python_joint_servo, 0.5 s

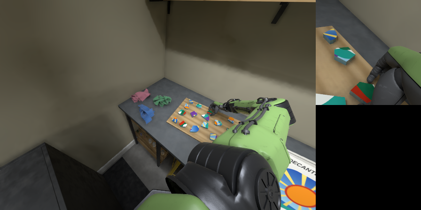R joints -49 80 51 21 124, 275 -745 29, 19 18 -96, 69 -72 0, 28, tips 15 17 124, 15 76 125, 6 44 74, -10 40 66. Torso joints 737. Base. Head -40 45. Camera 125 -72 676, 54 -44 -72, -64 -77 0
arm.servo_j([-0.863, 1.389, 0.891, 0.369, 2.171])
arm.gripper.move(0.028)
arm.move_thumb(0.015, 0.017, 0.124)
arm.move_index(0.015, 0.076, 0.125)
arm.move_middle(0.006, 0.044, 0.074)
arm.move_ring(-0.010, 0.040, 0.066)
torso.move(0.737)
base.move(0.000, 0.000, 0.000)
head.move(-0.698, 0.786)

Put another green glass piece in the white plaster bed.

arm.servo_j([-0.864, 1.389, 0.893, 0.369, 2.172])
arm.gripper.move(0.012)
arm.move_thumb(0.015, 0.029, 0.124)
arm.move_index(0.015, 0.065, 0.125)
arm.move_ring(-0.010, 0.040, 0.067)
head.move(-0.695, 0.786)
